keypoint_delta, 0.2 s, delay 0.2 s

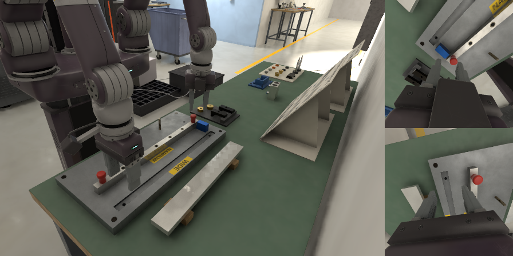R -138 382 382, 0 100 0, -81 -1 58, 59. L 38 363 714, 0 100 0, -100 0 2, 36. Base. Camera 453, 3 54 84, 100 -5 0

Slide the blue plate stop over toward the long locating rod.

R598509458513500492486500509 L514510494510501467489501535 B500500500
